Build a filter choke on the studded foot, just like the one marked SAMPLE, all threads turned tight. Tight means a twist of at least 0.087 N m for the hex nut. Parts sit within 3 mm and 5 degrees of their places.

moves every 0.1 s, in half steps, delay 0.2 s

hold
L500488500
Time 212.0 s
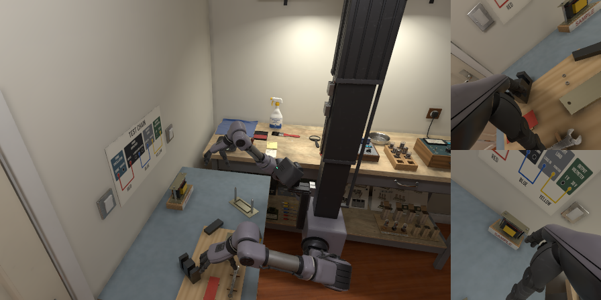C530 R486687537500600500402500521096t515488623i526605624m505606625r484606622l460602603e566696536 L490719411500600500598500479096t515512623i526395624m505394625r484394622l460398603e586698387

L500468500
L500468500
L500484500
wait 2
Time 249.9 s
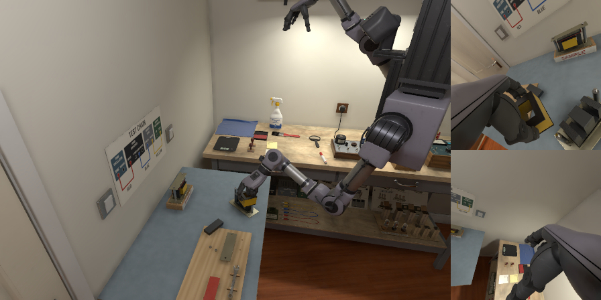C530 R581533584500600500425500567096t515488623i526605624m505606625r484606622l460602603e651542544 L522700497494600498588507547060t514489625i524415626m505414625r488458556l472460551e610687470

L488526570504480495500
L494556536502482496500
L498560508501486497500
L499544503502492499500
L498522501502496499500
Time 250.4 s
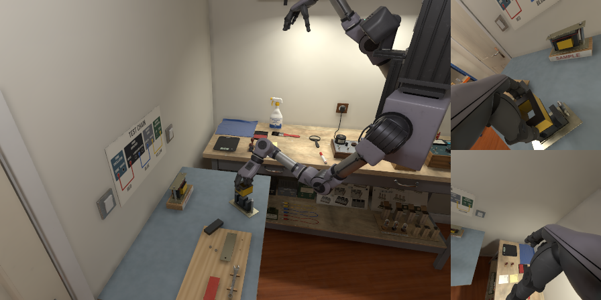C530 R581533584500600500425500567096t515488623i526605624m505606625r484606622l460602603e651542544 L520707513499600499578502562060t515489625i524415626m505414625r488458556l472460551e605680485

L499506498
hold
hold
hold
hold
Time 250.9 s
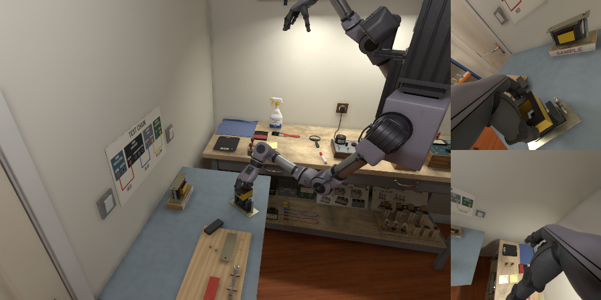C530 R581533584500600500425500567096t515488623i526605624m505606625r484606622l460602603e651542544 L520711513499600500577501564060t515489625i524415626m505414625r488458556l472460551e606680485

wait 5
L498500501
L497504502502498499500
L497506502504498500500t506456487r500499500
L498504501
L500504500
L500502500
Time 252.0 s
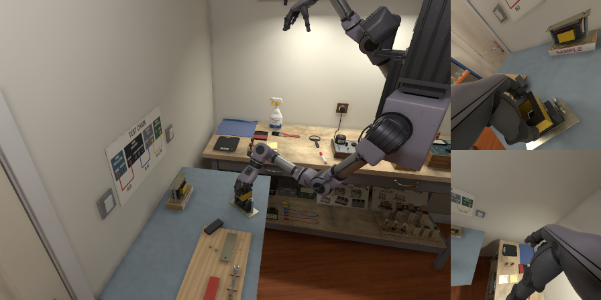C530 R581533584500600500425500567096t515488623i526605624m505606625r484606622l460602603e651542544 L519712513500600501577499564060t516489625i524415626m505414625r488457556l472460551e605680484

L498500501
L498500501
L498502501
L500502500
L500504500
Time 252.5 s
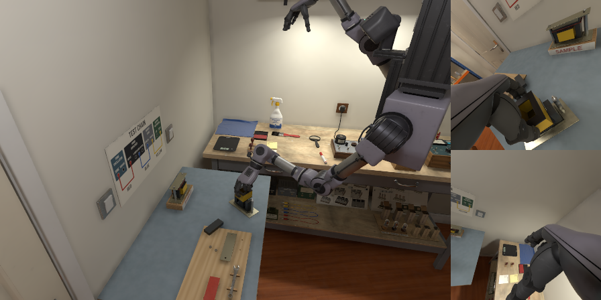C530 R581533584500600500425500567096t515488623i526605624m505606625r484606622l460602603e651542544 L519714514499600501577500564060t516489625i524414626m505414625r488457556l472460551e605680484

L500506500
L500508500
L500508500
L498506501
L498508501
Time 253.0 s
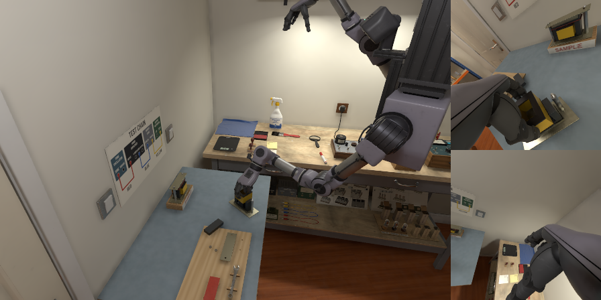C530 R581533584500600500425500567096t515488623i526605624m505606625r484606622l460602603e651542544 L519716513500600501577499564060t516489625i524414626m505414625r488457556l472460551e606681484

L498508501
L500508500
L500508500
L500508500
L498508501
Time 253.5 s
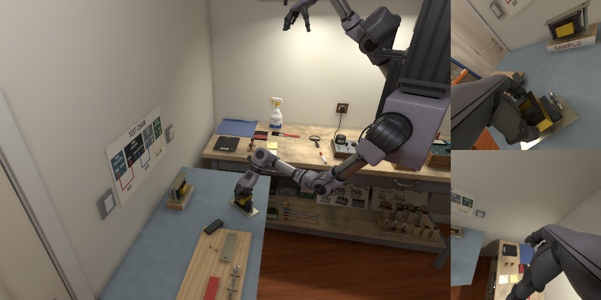C530 R581533584500600500425500567096t515488623i526605624m505606625r484606622l460602603e651542544 L519719513500600501577499564060t516489625i524414626m505414625r488457556l472460551e606681483

L498508501
L498508501
L500508500
L500508500
L500508500
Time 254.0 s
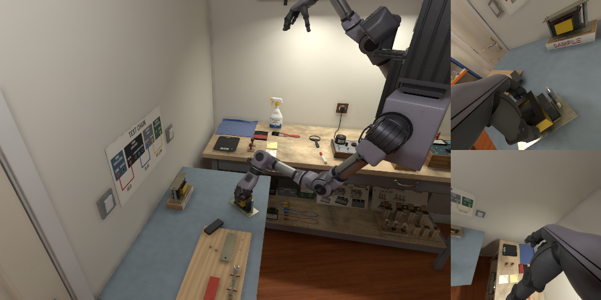C530 R581533584500600500425500567096t515488623i526605624m505606625r484606622l460602603e651542544 L519722513500600501577499564060t516489625i524414626m505414625r488457556l472460551e606681483

L498508501t503456487m500521496
L498506501
L498502501
L500500500
L500502500
